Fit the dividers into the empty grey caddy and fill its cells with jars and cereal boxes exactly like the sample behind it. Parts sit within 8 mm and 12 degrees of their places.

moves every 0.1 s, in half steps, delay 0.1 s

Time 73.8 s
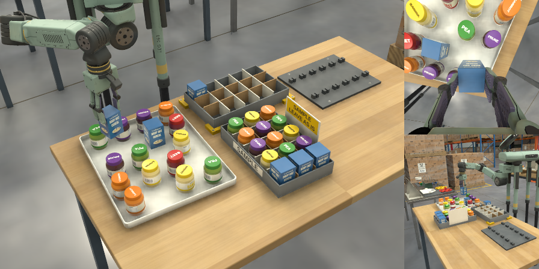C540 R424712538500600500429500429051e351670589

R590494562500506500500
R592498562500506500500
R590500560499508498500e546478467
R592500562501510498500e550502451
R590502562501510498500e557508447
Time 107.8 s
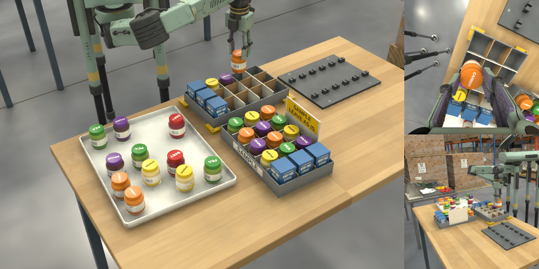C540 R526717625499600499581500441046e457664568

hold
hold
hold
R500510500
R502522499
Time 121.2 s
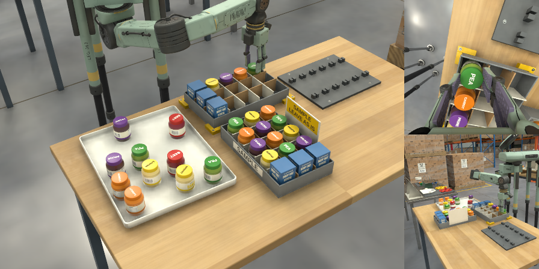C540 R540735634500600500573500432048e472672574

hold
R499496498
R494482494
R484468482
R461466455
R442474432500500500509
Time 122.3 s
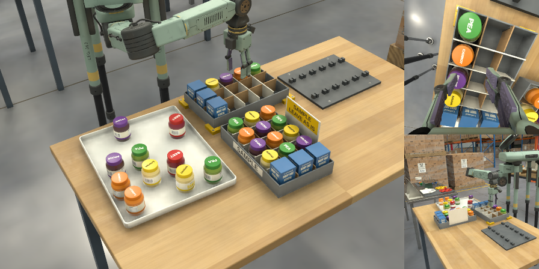C540 R522728612501600500573499432060e447669561

R425498412
R424498410
R425496412
R428496413
R428496413
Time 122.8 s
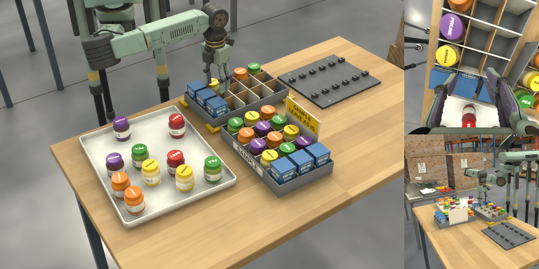C540 R503727590500600500574500433060e419673555

R426498414
R426498414498498501500
R428498413
R425496412
R424498410
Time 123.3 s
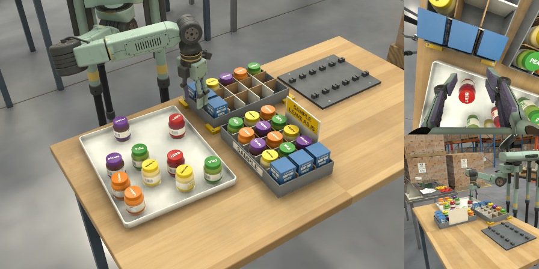C540 R484726567501600500574499433060e395678557

R426498414e434488531
R425498412e439480533
R425496412e448492528
R428496413e458514519
R428498413e463514517
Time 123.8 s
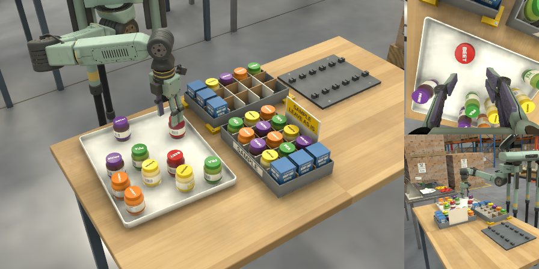C540 R464725545501600500575500433060e377678564

R426496414
R429498419
R444498433e485488513
R463500455e493472512
R481498479e499474509
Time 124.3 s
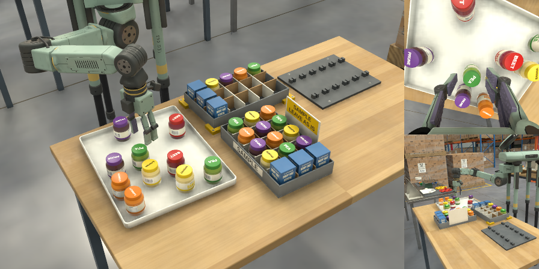C540 R448725525501600500574500433060e369680568

R494498494
hold
hold
R502510499
R502522499
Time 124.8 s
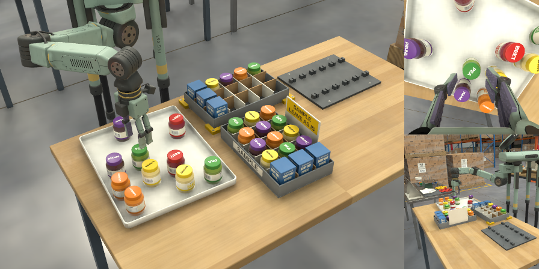C540 R444725521500600500574499433060e369677569

R500538500
R500542500
R501540502
R500530500
R500516500
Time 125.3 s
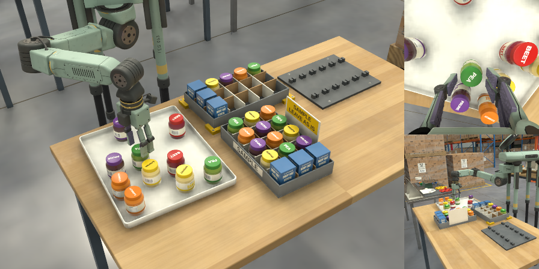C540 R445734521500600500574500433060e368681569

R500506500
hold
R500500500500498500480
hold
hold
hold
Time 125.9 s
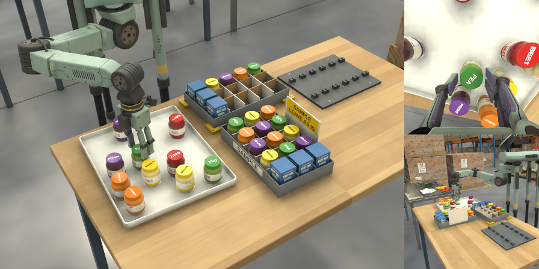C540 R445735521500600500575500434054e368682569

hold
hold
R500500500500500500492
hold
R500490500
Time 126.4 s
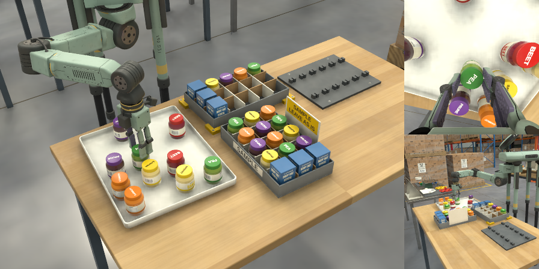C540 R445735521500600500575500434046e368682569

R500472500
R501444502
R504416505
R513406515
R531416534501498502500
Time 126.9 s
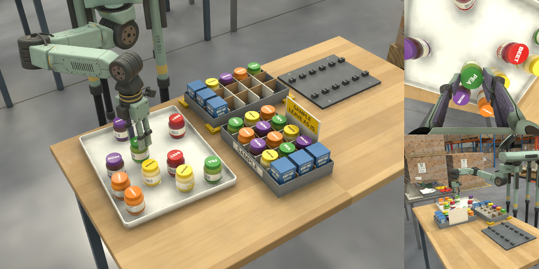C540 R445725521500600500575499434046e369677569

R548438554501496502500
R563462571500494500500
R569480581500492500500
R571488583502490499500
R571490583502488499500
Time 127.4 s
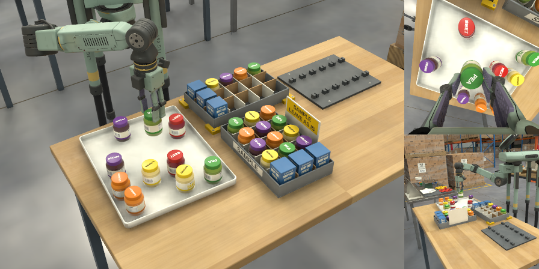C540 R457711536500600499578500437046e375668569

R574490584502488499500
R571490583500486500500
R572490585500484500500
R571490583501482498500
R571490583501482498500
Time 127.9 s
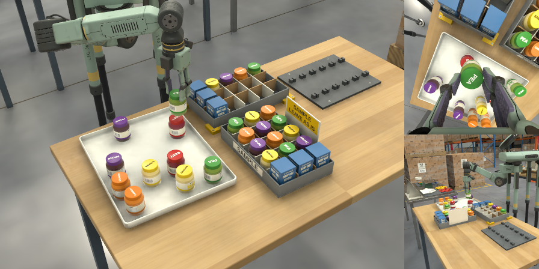C540 R475709557499600499584500446046e387663565

R571490581502484499500e576506475
R573490582500484500500e586508474
R572490578500488500500
R571488581500490500500
R568496580502490499500e591510489
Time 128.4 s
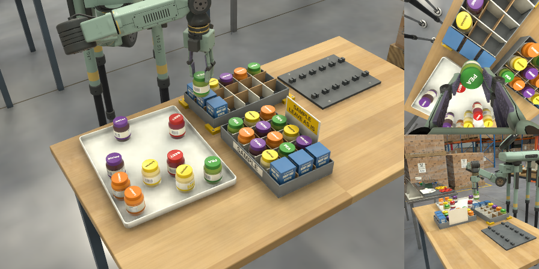C540 R494706578499600499591500459046e407662560

R565510576501492498500e591522489
R555532563501494498500
R536554541
R517564522500498500500
R506560506
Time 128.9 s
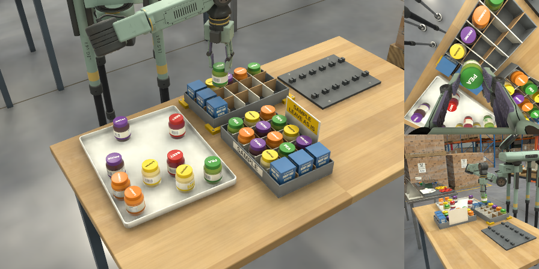C540 R508712595500600500593500464046e427664559

R501540502
R500518500
hold
hold
hold
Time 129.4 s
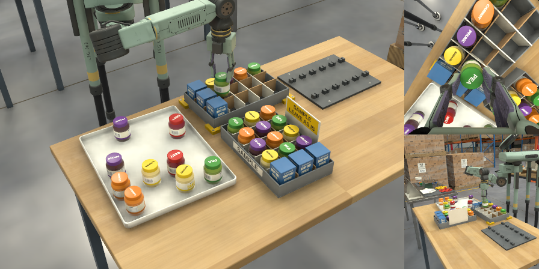C540 R509721596500600500594500465046e428668558

R498510501
R498522501
R500534500
R502538499
R500540500
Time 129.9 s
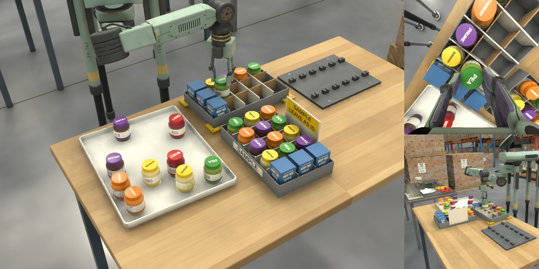C540 R509726596500600500594500465046e428669557

R500538500
R500536500
R500530500
R500518500
hold
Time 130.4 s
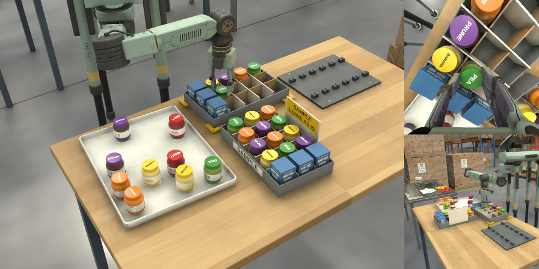C540 R509735596500600500594500465046e429673556

hold
R500500500
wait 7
R500500500500500500510
R500500500500500500505
hold
hold
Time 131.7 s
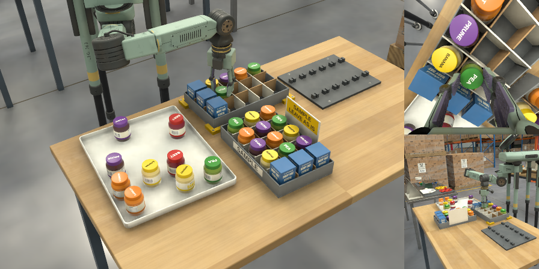C540 R509735596500600500594500465050e429674556

R500496500
R500478500
R497456497
R489432485
R475426466
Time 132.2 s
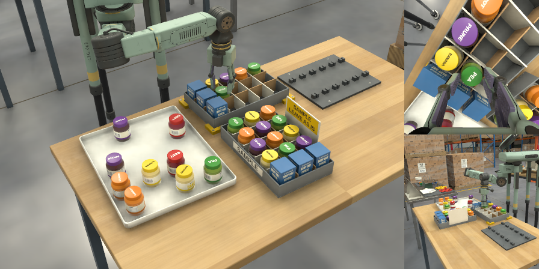C540 R509731596500600500594500465051e428672556

R457446440500502500500
R442474419500504500509
R435496409500506500500
R431502404500508500500
R432506406501508502500
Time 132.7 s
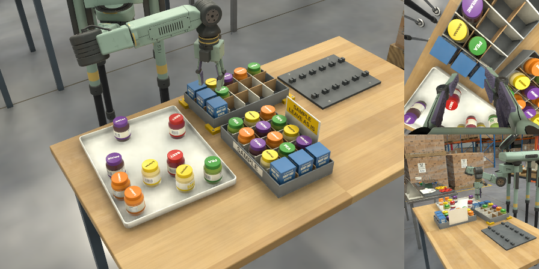C540 R498720580501600500593499463058e411670556

R432506406501510502500
R431506404501510502500
R432506406498512501500
R432506406498514501500
R431506404498514501500
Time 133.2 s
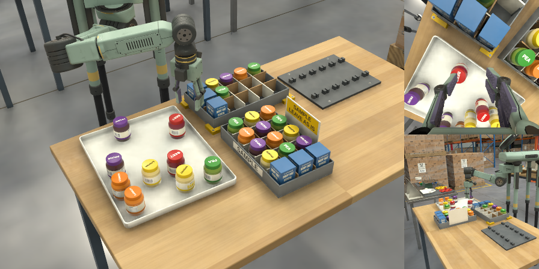C540 R480721556500600501589500455060e391676559

R433506405498514501500
R432506406498514501500
R431506404500514500500e465484521
R434504407500512500500e475474520
R432504406498512501500e481492512
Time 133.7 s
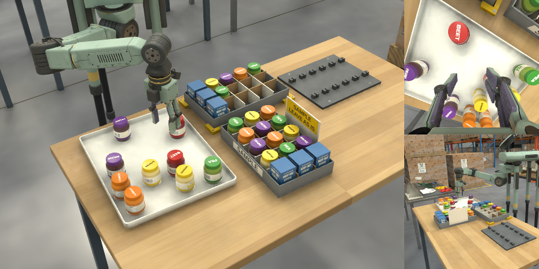C540 R463723532501600501583500444060e380678563

R432506406498510501500e489508504
R431508404498508501500
R434506407498506501500
R434504407498506501500
R437504410
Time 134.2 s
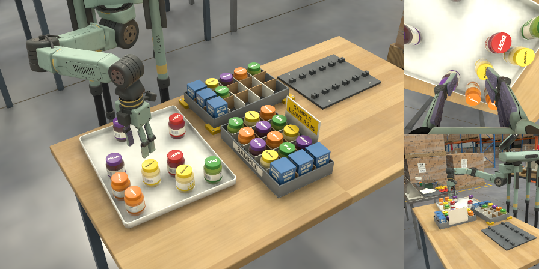C540 R445724507501600501578500437060e377678564

R451504427
R468504451498502501500
R486502475
R495500491
hold
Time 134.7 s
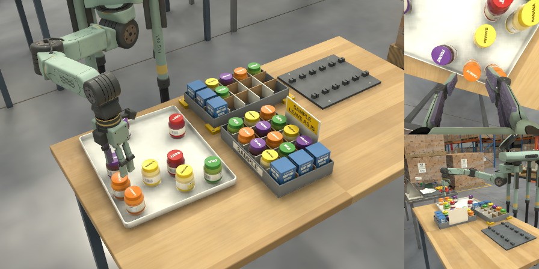C540 R434725492501600501576500435060e380680562

hold
hold
R500502500
R500510500500498500500
R499522498500496500500
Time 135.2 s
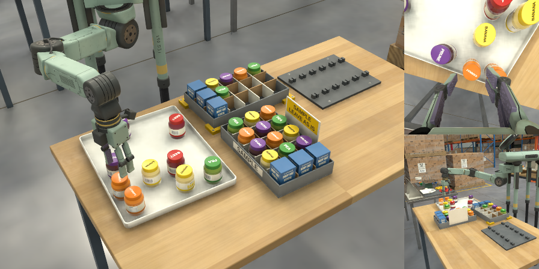C540 R434725491500600500576500435060e380680562

R499536496
R499542496500496500500
R499540498
R500530500500498500480
R500516500
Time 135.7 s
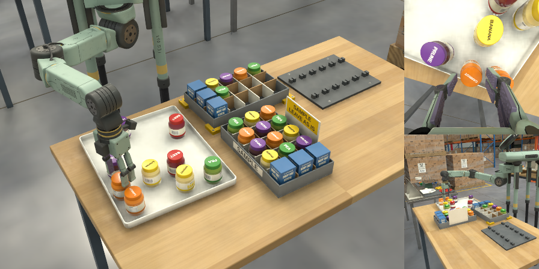C540 R434733491500600500578500438060e379684562

hold
hold
R500500500
hold
R500498500500502500492
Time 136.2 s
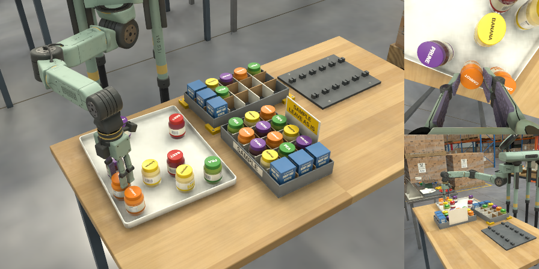C540 R434735491500600500578500438046e379685562

R500480500
R500458500500500500500
R503424503
R507404510500498500500
R523410528500494500500
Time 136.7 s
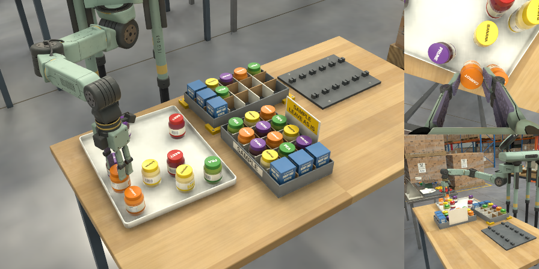C540 R434725491500600500578500438046e380681562

R540430550500490500500
R557460570501486502500
R562482581501482502500
R566496586500476500500
R569498590502470499500
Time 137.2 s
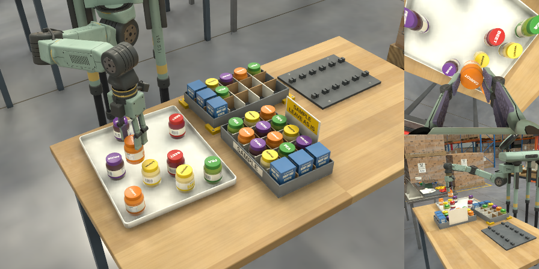C540 R444712504499600499584500445046e380673564

R569498590502466499500
R571498589502462499500
R571498587502456499500
R571498589502450499500
R571498589502444499500
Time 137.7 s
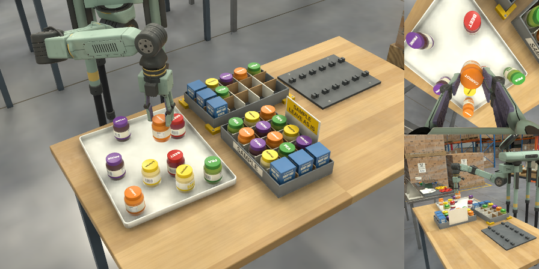C540 R464712529500600500598500479046e382672563

R569496588502440499500
R569496590502436499500
R569498590500434500500
R571498589500434500500
R571498587502436499500
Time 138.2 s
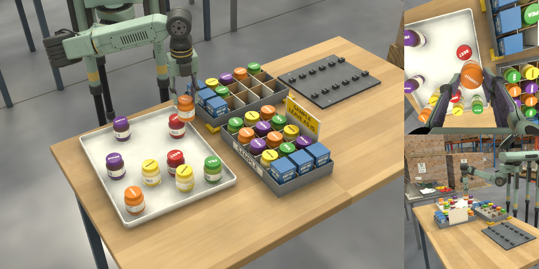C540 R481711552500600499595501533046e393673559

R569498588502438499500
R569498588500444500500
R569496588500448500500
R569496590502452499500
R569496590502458499500
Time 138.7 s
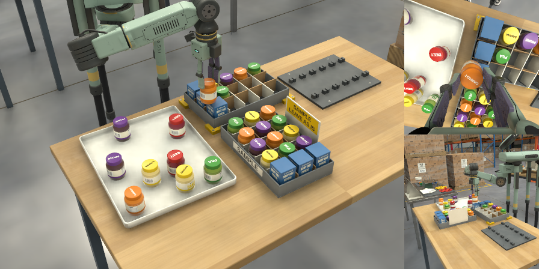C540 R497711572499600499570501572046e412673556

R568498586499466498500
R571498587499468498500
R567502584500474500500
R561518577502478499500
R549536565502484499500
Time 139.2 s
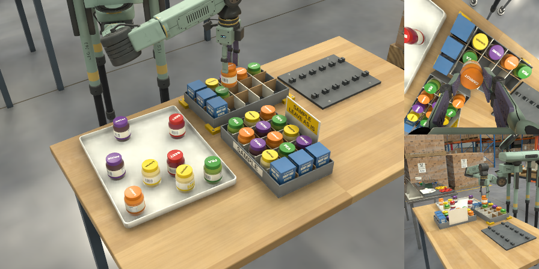C540 R517711597499600499542501591046e436671558

R531546541501488498500
R514546519
R503528503
R500510500500500500500
hold
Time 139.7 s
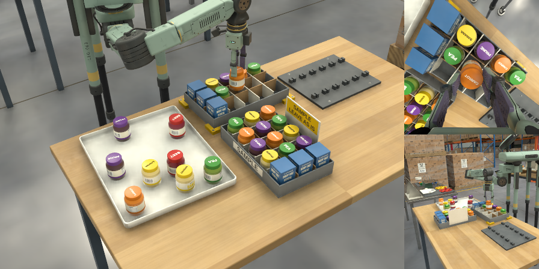C540 R522721604500600500536500593046e445675559

hold
R498510501
R498524501
R498534499
R499538498
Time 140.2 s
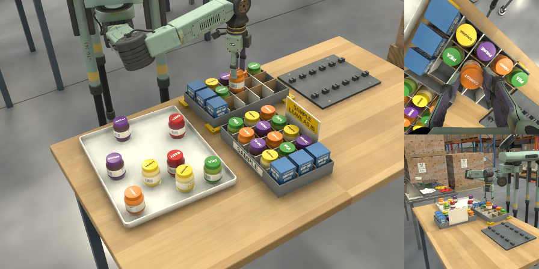C540 R522724604500600500535500594046e445676559

R500540500
R500540500
R500534500
R500530500
R500516500
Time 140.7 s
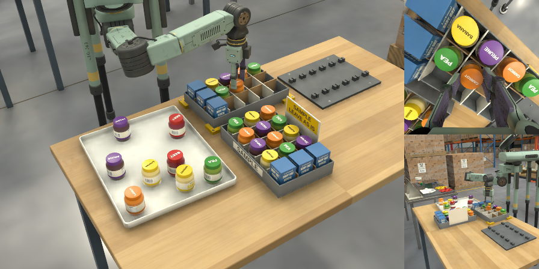C540 R522734604500600500536500593046e445680557

hold
hold
R500504500500500500510
R500504500500500500505
hold
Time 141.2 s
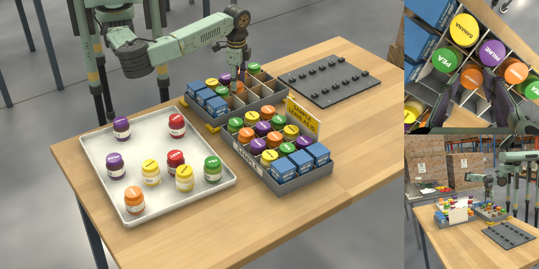C540 R522735604500600500536500593049e445681557

hold
R498488501
R496468499500502500500
R483450491500508500500
R461440481500514500500
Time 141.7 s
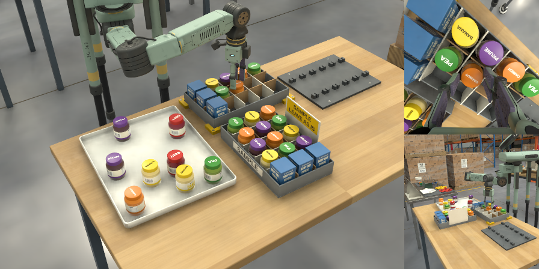C540 R522731604500600500536500593051e445680557

R433448466500520500509
R411472456500524500500
R399492451501532502500
R394502449501540502500
R397502450501546502500
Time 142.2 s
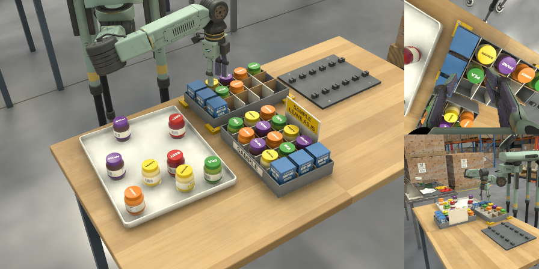C540 R502723594501600500556500583060e425676554

R395504451501552502500
R397502450501556502500
R394504449501564502500
R394502449500564500500e372498545
R397502450501562502500
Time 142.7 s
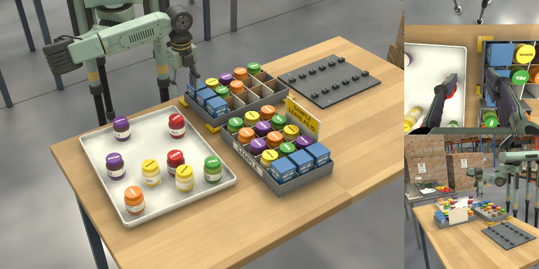C540 R475724581500600500589500546060e392677558

R399502449501556502500
R396504448501550502500
R396504448500544500500e398514571
R399502451498536501500e407486585
R399502451499530502500e419482585
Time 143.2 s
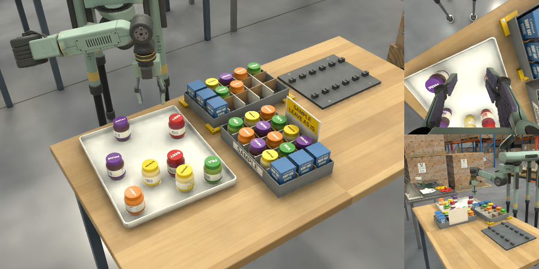C540 R449724568501600500600499503060e362680574

R397502450501524502500e430498580
R409502457501518502500e447518560
R431502467501512502500e462508547
R458500479498506501500e481492533
R482500489e491486519
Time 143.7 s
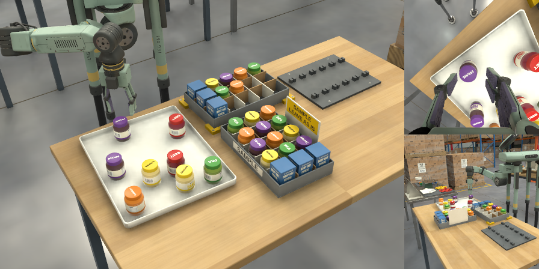C540 R427725558500600501599500485060e346680592

R495500497
hold
hold
R500510500
R500522500
